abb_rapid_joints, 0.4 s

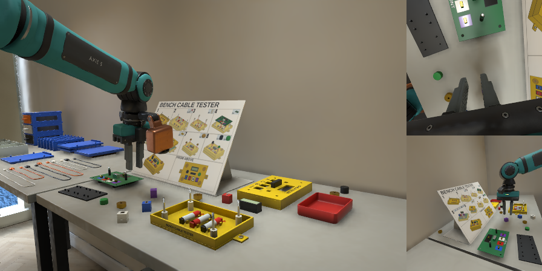R joints -31 -4 109 6 72 109, 524 305 90, -2 10 -99, 98 17 0, 24. Camera 160 -493 281, 61 78 -13, 79 -62 -3
MoveAbsJ [-31.1,-4.1,109.5,5.8,72.3,109.5], vmax, fine, tool0;
g_MoveTo 23.6;

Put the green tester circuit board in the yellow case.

MoveAbsJ [-42.4,4.4,100.5,0.9,74.3,122.2], vmax, fine, tool0;
